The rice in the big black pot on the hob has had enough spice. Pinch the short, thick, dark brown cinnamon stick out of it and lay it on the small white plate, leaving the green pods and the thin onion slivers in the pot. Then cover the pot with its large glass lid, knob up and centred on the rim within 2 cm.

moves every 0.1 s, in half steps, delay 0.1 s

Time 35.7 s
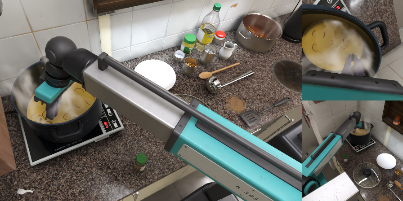C556 R443665344471595489466479408010e483601338

R565428555511524497500
R570428559511524497500
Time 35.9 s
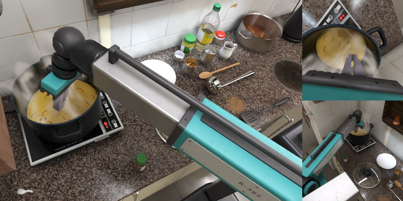C556 R450658350471596495458483411010e488595338

R570430559514526497500
R574436563514526497500
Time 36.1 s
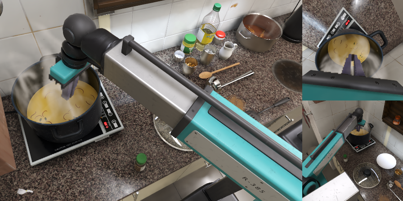C556 R457651356472596502450487414010e495588339

R577442563513526498500
R582454569510526499500
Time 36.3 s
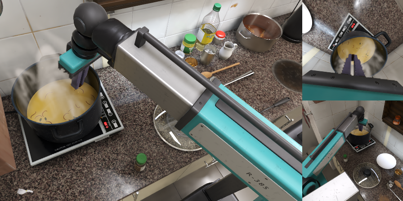C556 R465644362474596509442492419010e501582340

R584468570510526499500
R588492572508526498500
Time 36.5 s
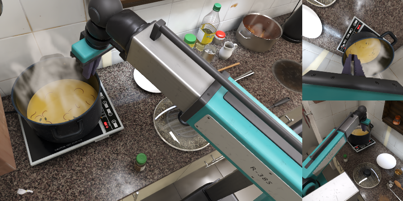C556 R473639370475596515435494425010e508578342

R587516569505526499500
R585536565504526498500
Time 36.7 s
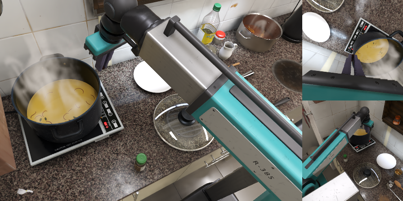C556 R480639375476595519429496429010e515577345

R582550561504524498500
R579560559502524497500
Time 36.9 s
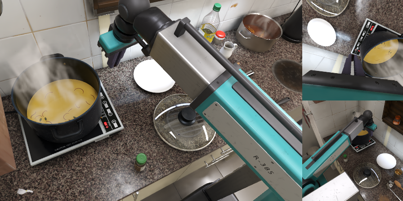C556 R491644384479595523422497438010e521580349

R575566557501524498500
R573572553501524498500
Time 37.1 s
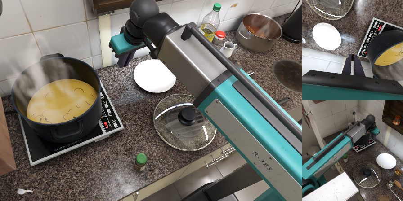C556 R499650390482595524417498445010e527585353

R571574552501524498500
R569574551499524497500
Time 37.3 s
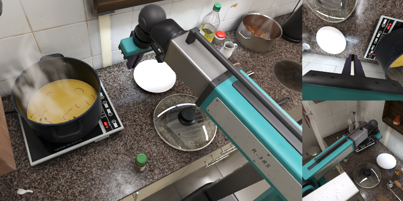C556 R507658395484595526412498452010e532592356

R568574550499524497500
R569576549501524498500
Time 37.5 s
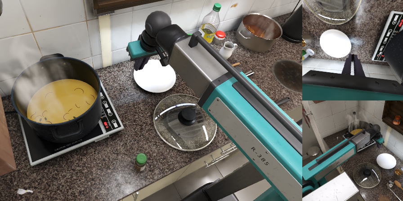C556 R514666401487595527408499460010e536598360

R569576549501524498500
R569574549501522498500
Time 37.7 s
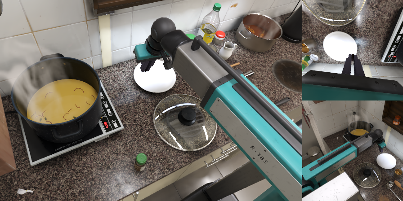C556 R521674406490595528405499468010e541605364

R564574548503522499500
R551572540503518499500
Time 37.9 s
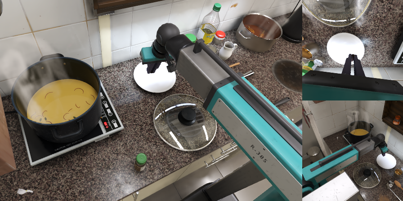C556 R528682411492595529403500476010e545611368

R535568531501512498500
R517554518500506500500
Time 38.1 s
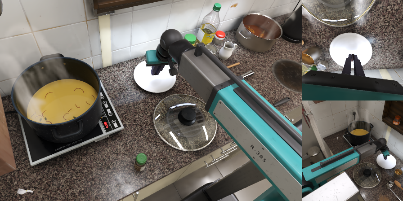C556 R533689415494595530402500481010e549618371

R506540509
R501528503
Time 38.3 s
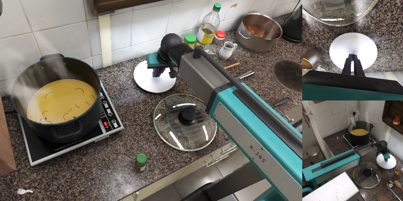C556 R535695417494595530401500483010e550623374

R499520502
R498512499
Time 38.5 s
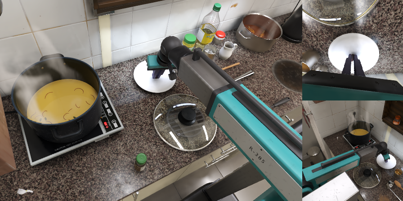C556 R535697417494595530401500483010e550626374

hold
hold
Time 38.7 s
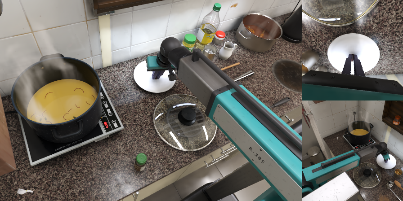C556 R535698417494595530401500483010e550627374

hold
R500502500500500500514
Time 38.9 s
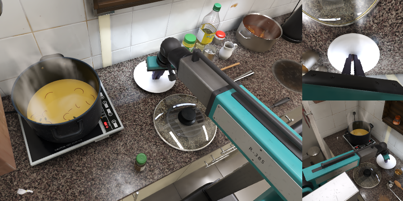C556 R535698417494595530401500483010e550627374

hold
hold
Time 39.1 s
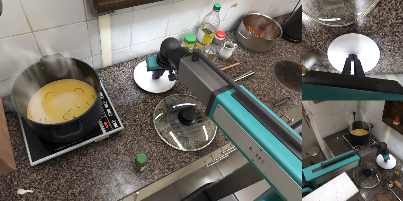C556 R535698417494595530401500483010e550627374

hold
hold
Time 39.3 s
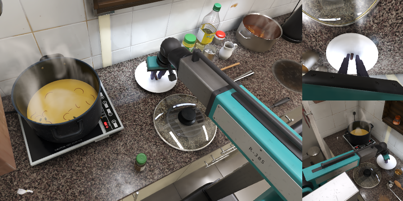C556 R535698417495595530401500483024e550627374

hold
R498496499
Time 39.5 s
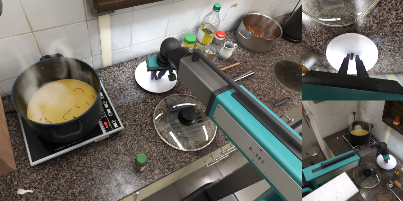C556 R535698417495595530401500483024e550627374

R499486497
R502466492500502500540
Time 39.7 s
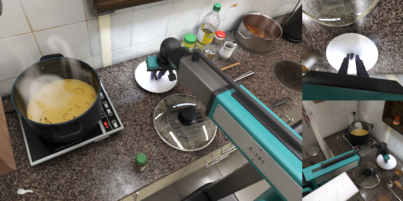C556 R535698417495595530401500483024e550627374

R508446484497504501540
R514440469491510504540
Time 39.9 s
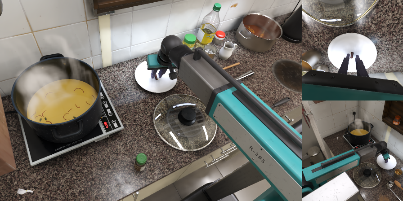C556 R535694416495595530401500484024e550625373

R526450450483520509540
R534460436479526511540
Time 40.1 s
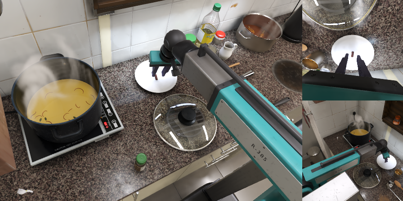C556 R537687412494596527401497489045e552619372

R540466430478528510534
R539468428476528509500
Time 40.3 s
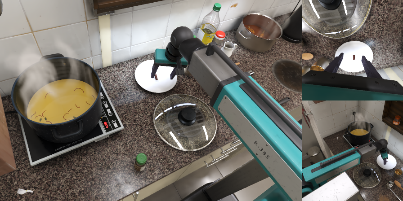C556 R541683405493598520400493499085e556614369

R539474428476528509500
R540476426477528507500
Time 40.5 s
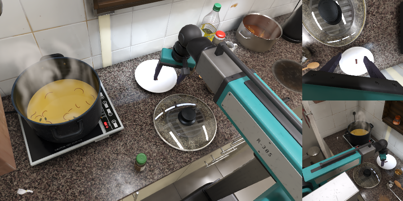C556 R545680398491599512401490510090e560611367

R540480426475528506500
R539482423475528503500
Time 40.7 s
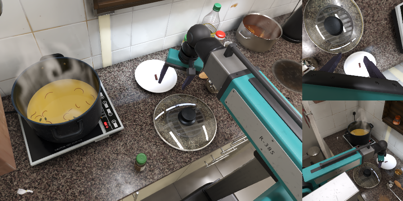C556 R549678390489599506403488521090e565608364

R541484424475528503500
R542488423476528502500
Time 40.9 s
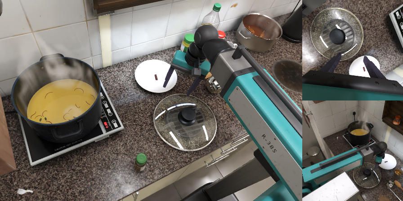C556 R553676382488599498406489532090e570607361

R541496424476528502500
R536506428477526500500
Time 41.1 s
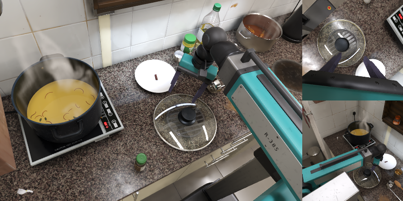C556 R557675376487599492409491539090e575606358

R533514438477524500500
R523516453482518499500
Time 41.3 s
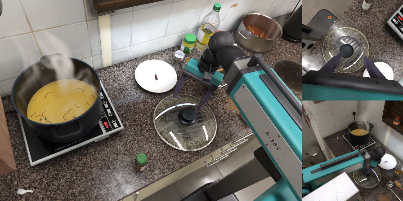C556 R562676367485598484414495551090e579606355

R516514470487512499500
R508510484494506499500
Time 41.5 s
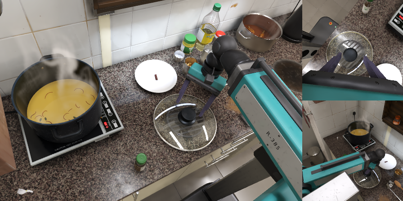C556 R564677363484597480417498555090e582608353

R504504493
hold
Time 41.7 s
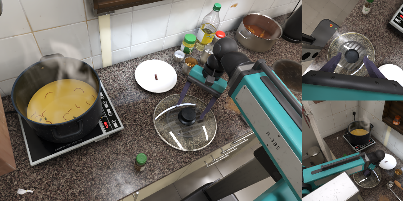C556 R565679361484596478418500558090e583610353

hold
hold
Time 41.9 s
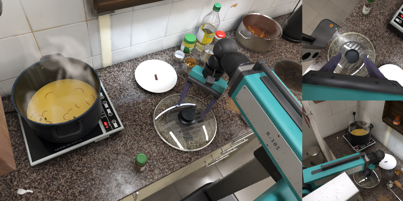C556 R565678361484596478418500558090e583610353

R500508500
R500520500
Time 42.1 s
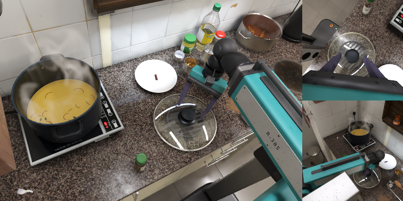C556 R565679361484596478418500558090e583610353

R500534500
R498542499
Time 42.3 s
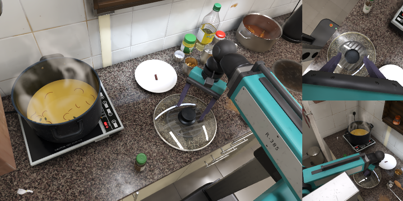C556 R565681361484596478418500558090e583611353

R498538499
R500528500
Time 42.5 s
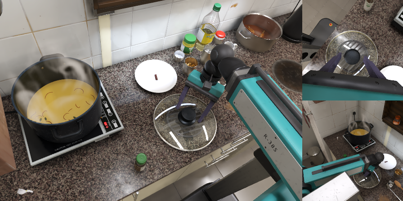C556 R565686361484596478418500558090e583615353

hold
R500504500
